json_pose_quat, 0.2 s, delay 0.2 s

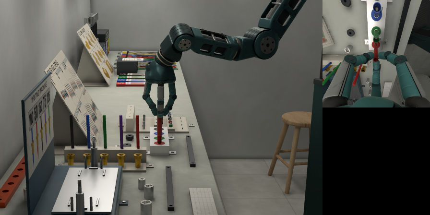R 187 489 136, -1 0 -100, -82 -57 1, 13, tips 0 -15 152, 13 7 153, -12 7 153. Base. Camera -1227 1226 564, 86 -45 -25, -46 -89 1
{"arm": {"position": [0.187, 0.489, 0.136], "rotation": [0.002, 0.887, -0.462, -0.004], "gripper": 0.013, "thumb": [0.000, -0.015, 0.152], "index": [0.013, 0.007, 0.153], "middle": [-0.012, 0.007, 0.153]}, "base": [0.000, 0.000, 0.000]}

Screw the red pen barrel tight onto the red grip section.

{"arm": {"position": [0.187, 0.491, 0.136], "rotation": [0.000, 0.571, -0.821, -0.004], "gripper": 0.000, "thumb": [0.000, -0.011, 0.150], "index": [0.007, 0.004, 0.149], "middle": [-0.006, 0.004, 0.149]}}
